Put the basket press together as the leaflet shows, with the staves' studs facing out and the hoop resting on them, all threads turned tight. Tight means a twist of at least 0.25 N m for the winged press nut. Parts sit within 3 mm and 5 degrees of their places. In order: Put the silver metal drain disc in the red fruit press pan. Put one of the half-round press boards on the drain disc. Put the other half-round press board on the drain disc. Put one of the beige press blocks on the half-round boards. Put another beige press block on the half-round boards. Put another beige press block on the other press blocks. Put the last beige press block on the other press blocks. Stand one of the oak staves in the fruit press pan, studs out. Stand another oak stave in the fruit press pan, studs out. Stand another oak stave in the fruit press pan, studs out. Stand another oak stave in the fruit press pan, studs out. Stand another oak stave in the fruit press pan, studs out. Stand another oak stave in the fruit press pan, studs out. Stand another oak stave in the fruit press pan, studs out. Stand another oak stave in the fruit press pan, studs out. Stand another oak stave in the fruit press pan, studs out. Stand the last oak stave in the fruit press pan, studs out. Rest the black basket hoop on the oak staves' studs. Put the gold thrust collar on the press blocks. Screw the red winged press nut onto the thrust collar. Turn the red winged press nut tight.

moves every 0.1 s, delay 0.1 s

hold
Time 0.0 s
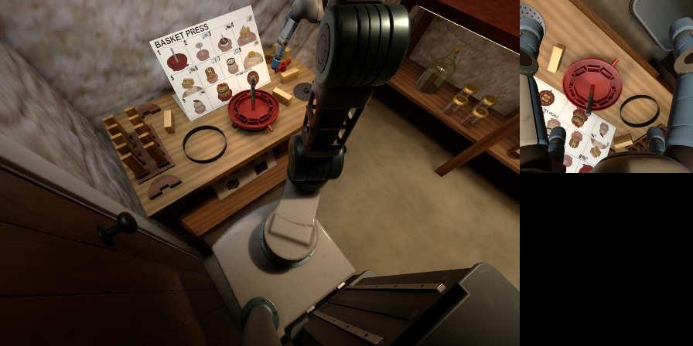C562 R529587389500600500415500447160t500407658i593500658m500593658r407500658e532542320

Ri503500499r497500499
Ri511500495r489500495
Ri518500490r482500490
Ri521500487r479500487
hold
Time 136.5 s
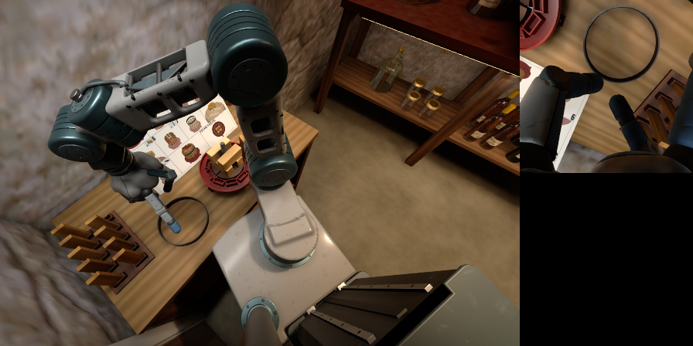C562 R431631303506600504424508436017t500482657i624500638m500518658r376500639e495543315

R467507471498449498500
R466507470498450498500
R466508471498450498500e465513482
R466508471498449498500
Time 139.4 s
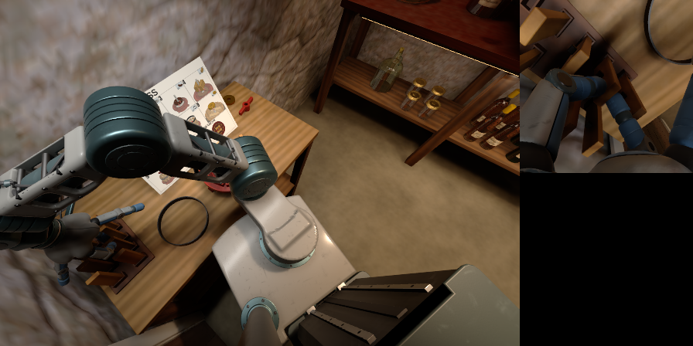C562 R397648274506599508578500437006t500487657i620500642m500512657r380500642e455556294

R500499500t500517489i493500505m500473481r507500505
R500498500t500518489i493500505m500472481r507500505
R500492500t500519488i493500505m500470479r507500505
R500481500t500520487i493500505m500469477r507500505
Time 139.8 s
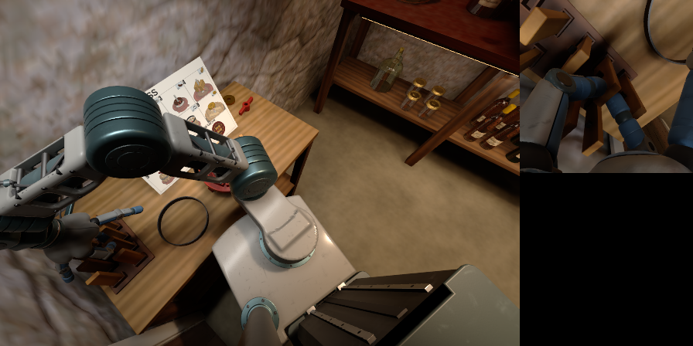C562 R397647274506599508578500437005t500487656i612500648m500512657r389500648e455556294

R504474502500503500500i493500504r507500504
R512477506500508501500i493500504
R524484512500515502500t500520487i494500503m500468476r504500502
R538490518499525502500i494500503r505500502
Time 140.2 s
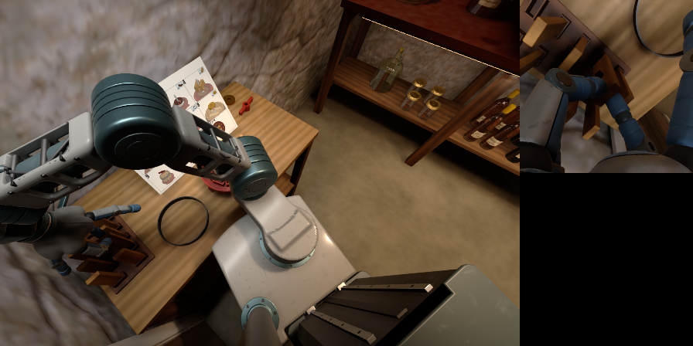C562 R402638276505600507570501429005t500488656i603500653m500512657r397500653e463551297

R549494524499533503500i495500502m500467475r505500502
R555496527499537503500
R557496529499539503500i498500501r503500501
R556495530499541502500
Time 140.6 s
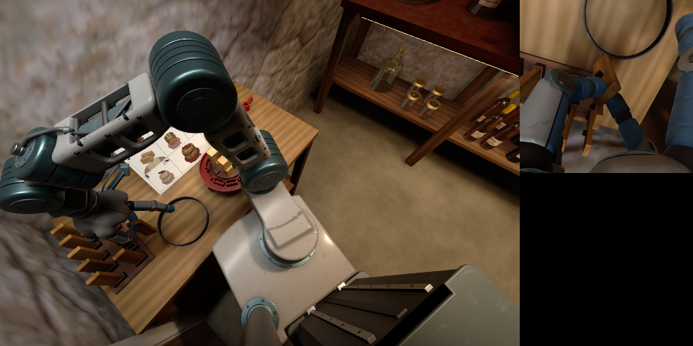C562 R420636285503600504533503405005t500488656i598500655m500512657r401500655e478546306

R556493530499542502500
R556490530499544501500
R556488529499546500500
R555487527498548499500
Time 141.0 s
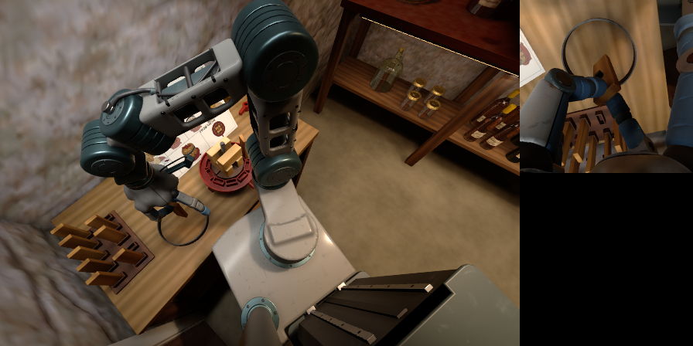C562 R444632298500600501471501404005t500488656i597500656m500512657r403500656e504542317

R554486525497549498500e561501507
R553486525496550497500
R552488527495549496500
R549491533495547496500
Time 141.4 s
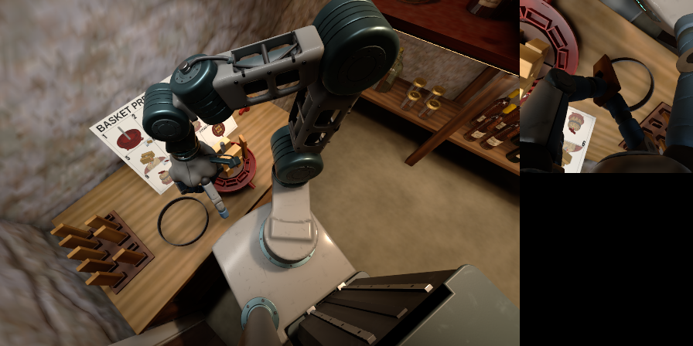C562 R466627309501600496415499447005t500488656i597500656m500512657r403500656e530542321

R545495541496541496500
R538501548497532497500
R528508552498522498500
R519513554500512499500
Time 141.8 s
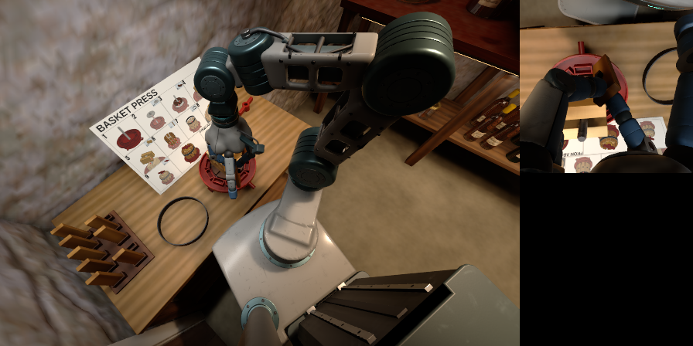C562 R483626326501599489400501498005t500488656i597500656m500512657r403500655e548543312

R513515549501505500500
R507516538501501501500
R502513524
R500507511
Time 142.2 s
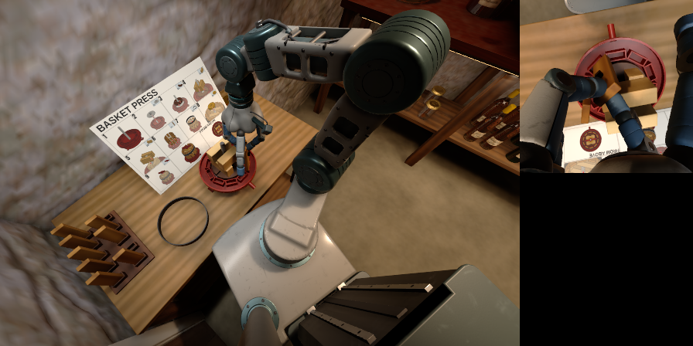C562 R488632344500599488400500506005t500488656i597500656m500512657r403500655e543542311

hold
hold
hold
R499500500501500500500
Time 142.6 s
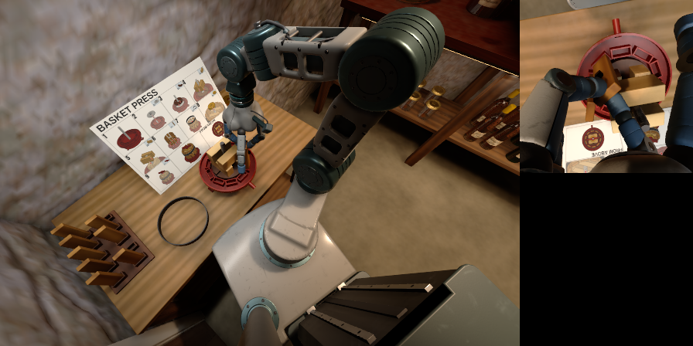C562 R488633346499599489400500506005t500488656i597500656m500512657r403500655e541542312

hold
R500500501
R499502502
R498504503499500501500
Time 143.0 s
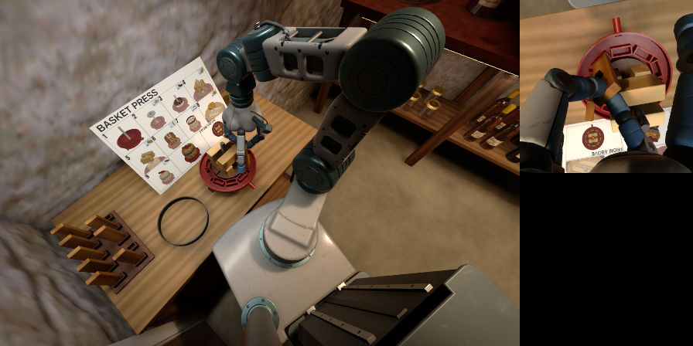C562 R488634346499599490400500506005t500488656i597500656m500512657r403500655e542542312

R498505501
R499505500500500500500
R500506500
R500506500
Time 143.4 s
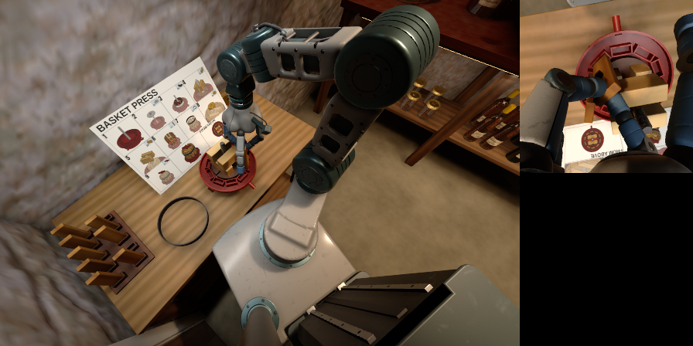C562 R487636347499599489400500506005t500488656i597500656m500512657r403500655e540542313

R500506500
R500505500
R500505500
R500505500
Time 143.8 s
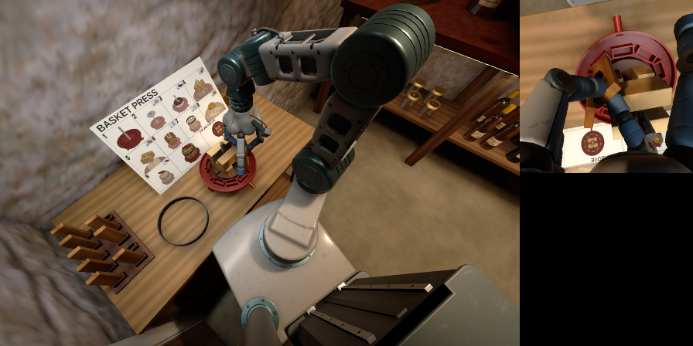C562 R487638347499599489400500506005t500488656i597500656m500512657r403500655e539542314

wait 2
R500500500t500519488m500468476
Rt500509495m500483490
Rt500499500m500501500
R500499500t500498500m500503500
Rt500498500m500503500
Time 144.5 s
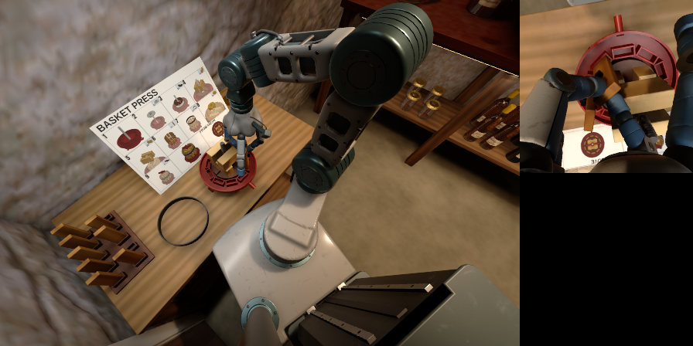C562 R487639347499599489400500506007t500486656i597500656m500513657r403500655e539542315

hold
Rt500499500i503500498m500502500r497500498
Ri514500492m500502500r487500493
R500499500t500498501i515500491m500502500r480500488
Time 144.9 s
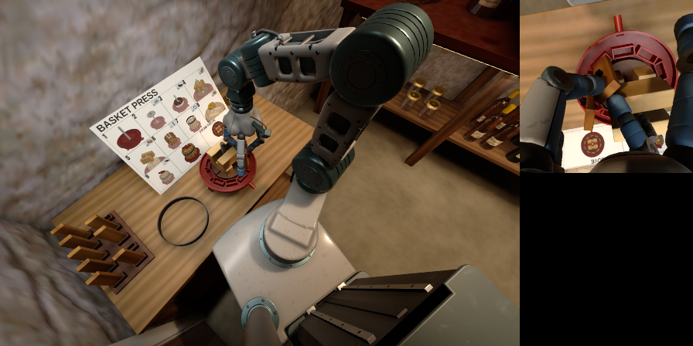C562 R487639347499599489400500506012t500484656i598500656m500516657r402500655e539542315

R499492498500499500500i515500491r482500489
R497482496500497500500i512500492
R488480487501489501500i510500493r493500495
R478485474502478501500t500499500i508500493m500501500r494500495
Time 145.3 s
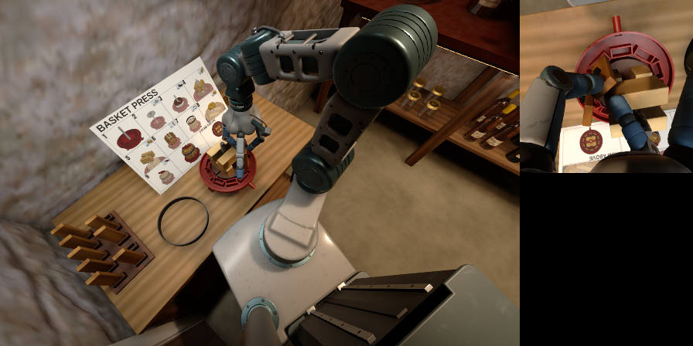C562 R487636346499599489400500504016t500483657i616500645m500517657r383500644e540542313

R467493463503468501500r495500496
R460498455503461501500
R455502452503458501500
R452504452502458501500i501500499
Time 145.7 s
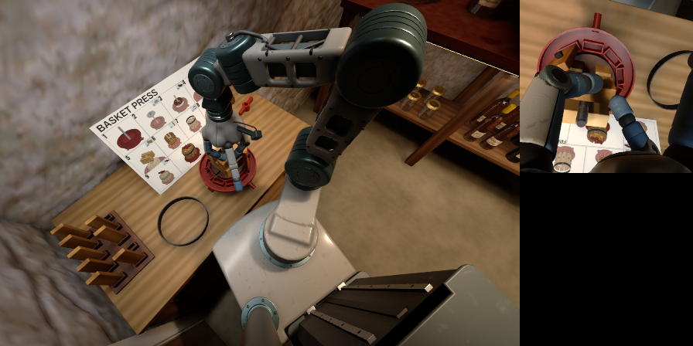C562 R475632332501600494407499462017t500482657i623500639m500518657r377500639e538542316

R451505453502458501500
R451505453502459500500
R451506454503459500500
R451506454503459500500
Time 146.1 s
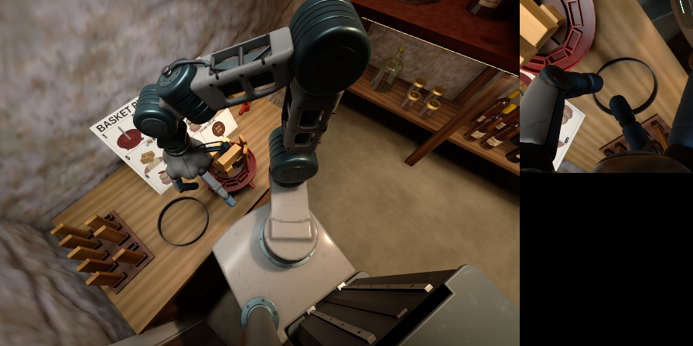C562 R455633312503600499446501416017t500482657i624500638m500518657r376500638e519542320

R451506454502459499500
R451506454501459498500
R451507454501458497500
R451506455501459497500
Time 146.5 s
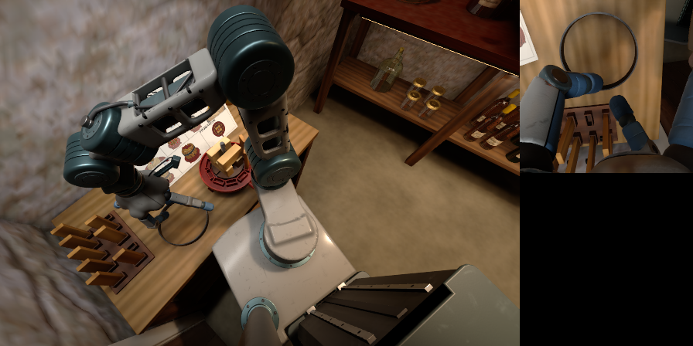C562 R434636292505600505504504400017t500482657i624500638m500518657r376500638e493543313

R452506456501460496500
R452506457501461495500
R460508464500468495500e455520468
R471510475500477496500
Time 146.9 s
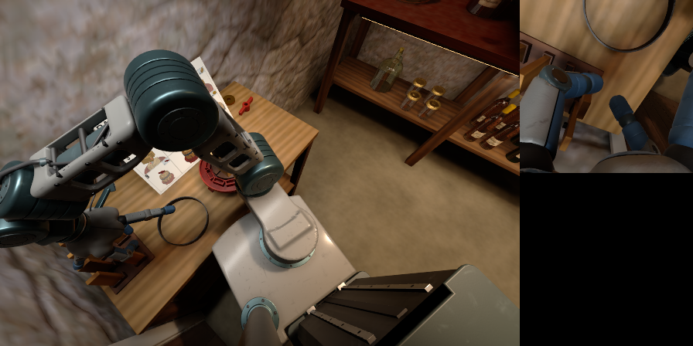C562 R414639273508599510560503420017t500482657i624500638m500518657r376500638e469549297

R484509488499487499500
hold
R499500500500500501500
R501499502
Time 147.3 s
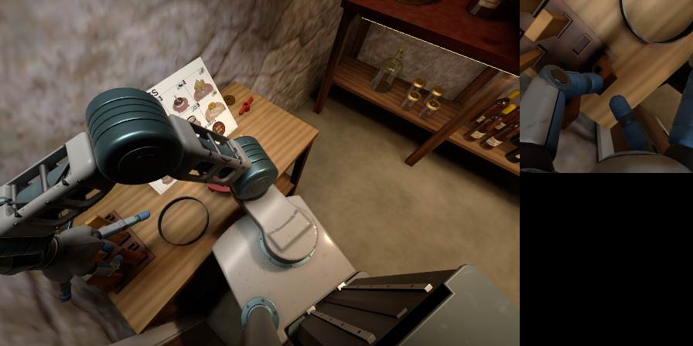C562 R406642266509599511577500436017t500482657i624500638m500518657r376500638e460554291

R500500501500500500500
hold
hold
hold
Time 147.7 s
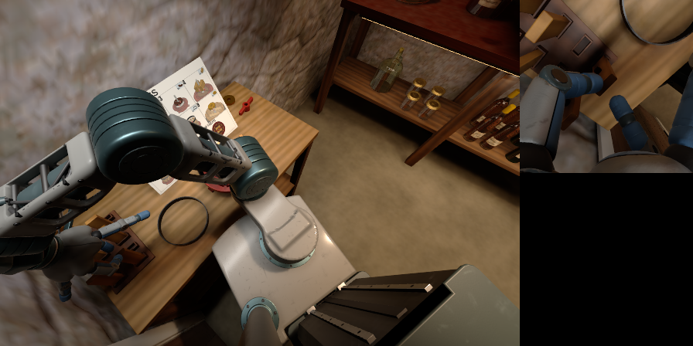C562 R406642266509599512577500436017t500482657i624500638m500518657r376500638e460554291

hold
hold
R500512500500499500500
R500522500500498500500
R500518500
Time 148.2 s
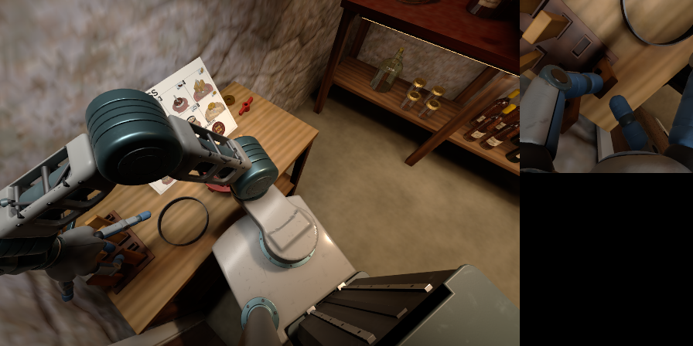C562 R406645266509599512577500437017t500482657i624500638m500518657r376500638e459554290

R500506500
hold
hold
hold
Rt500504500m500496500
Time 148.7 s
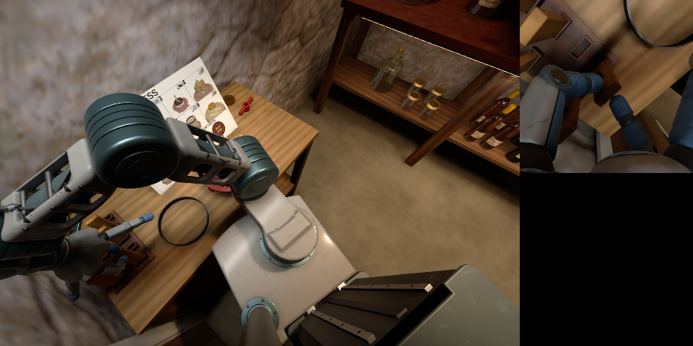C562 R406648266509599512578500437017t500482657i624500638m500518657r376500638e458555290

hold
Rt500504500m500496500
Rt500504500m500496500
Rt500509496i499500501m500487493r501500501
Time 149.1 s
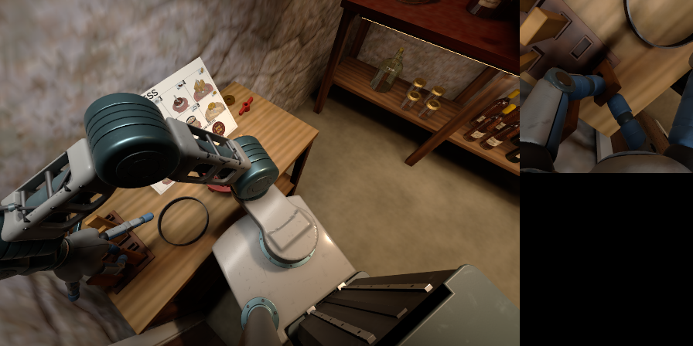C562 R406648266509599512578500437010t500486657i624500638m500515657r376500638e458555290

Rt500517489i496500504m500473482r504500504
Rt500522484i493500506m500466474r507500506
R500499500t500520487i493500506m500469477r507500506
Rt500522486i493500505m500466475r507500505
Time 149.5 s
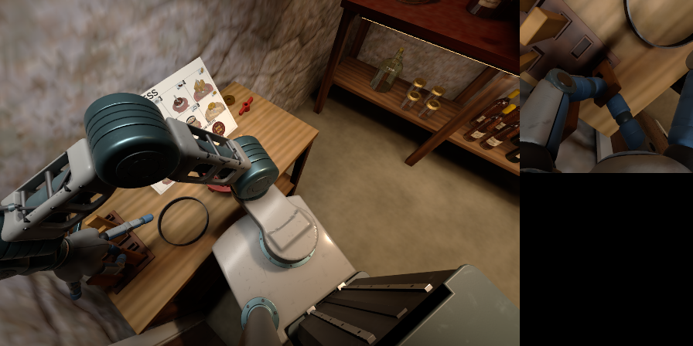C562 R406648266509599512578500437005t500488656i619500642m500512656r381500643e458555290

R500498500t500523485i493500505m500465473r507500505
R500492500i493500505r507500505
R500483500i493500505r507500505
R503478502500502500500i493500505r507500505
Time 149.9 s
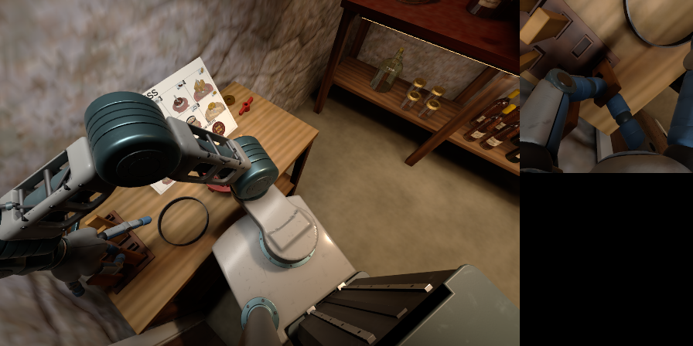C562 R406646266509599512578500437005t500488656i611500649m500512656r389500649e459555290

R508478505500505501500i494500504r506500504
R518484510500513503500i497500502r503500502
R532491517500524505500r500500499
R543497524499534506500
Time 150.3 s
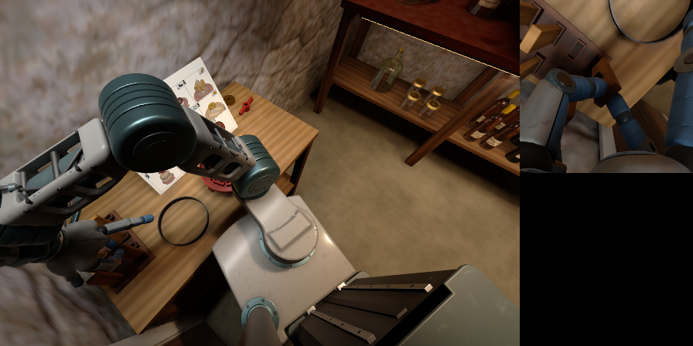C562 R411638269508599510569502427005t500488656i605500653m500512656r395500653e465551294

R551500528498540507500i501500499r501500500
R554500530498544506500r506500503
R554498531498547505500i499500500r507500504
R550495531498549504500i497500501r506500503
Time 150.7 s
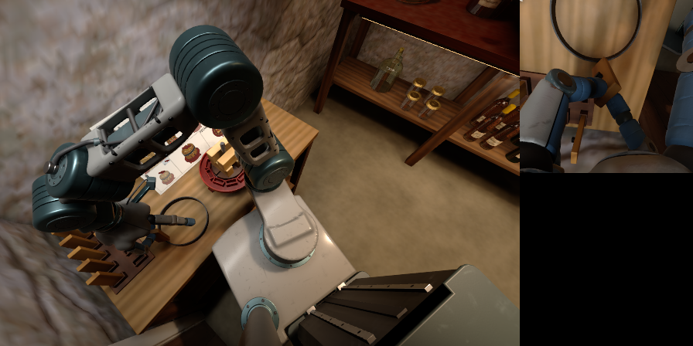C562 R432638281502600505516505401005t500488656i605500652m500512656r398500653e486544307

R546493530498549503500i496500502r504500502
R542490529497549502500i495500502
R539488529497549501500i495500503m500464472
R535487530496549500500
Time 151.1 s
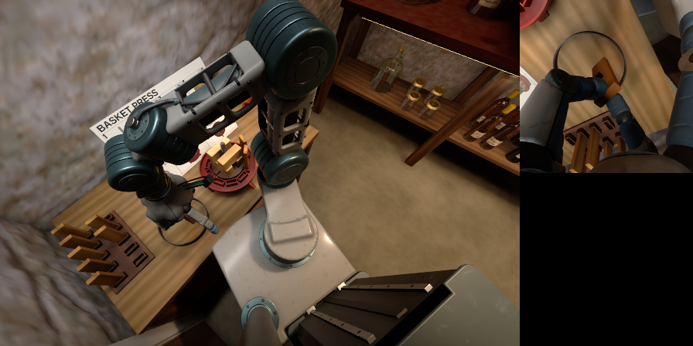C562 R451635293498600501447500415005t500488656i601500654m500512656r402500656e510542318

R532487530496549499500e547501503
R530487531496549499500
R529488533496549499500
R529491538495549499500i501500499
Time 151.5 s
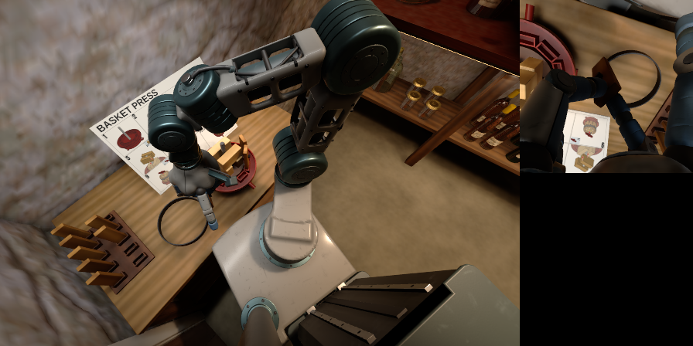C562 R464629306497600497404496471005t500488656i598500656m500512656r403500656e531542321

R531496543494549499500
R533501546494546499500
R532507548494541500500i499500500
R526512542495532500500
